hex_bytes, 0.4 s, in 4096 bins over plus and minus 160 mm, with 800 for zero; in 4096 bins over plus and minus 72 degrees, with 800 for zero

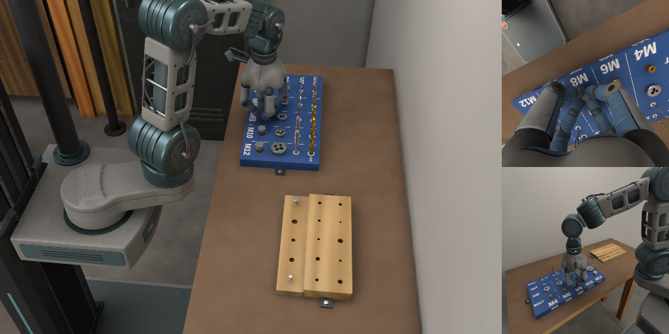R 16 933 1121, 0 100 0, 97 0 25, 8, tips 0 -14 157, 14 0 157, 0 14 157, -14 0 157. Base. Camera 980, -1 71 70, 100 2 0

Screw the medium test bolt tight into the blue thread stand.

8008008007FF801D59FFF800800800800800800800800800800800800800800800
